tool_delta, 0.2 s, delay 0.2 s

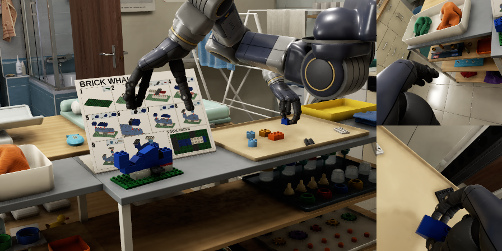R 358 423 1684, 0 100 0, 54 0 -84, 26, tips 15 25 124, 23 67 125, 6 66 125, -10 40 64, -21 40 58. L -58 195 935, 0 100 0, 92 0 -39, 96, tips 15 12 123, 21 -106 124, 4 -106 125, -13 -107 122, -28 -104 102. Base. Camera 487, -1 25 97, 100 3 0

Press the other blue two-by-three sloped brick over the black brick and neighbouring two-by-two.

R408522479500500498484t504533488i498483495m499483493r500500496l501501497 L499499500 B500500500
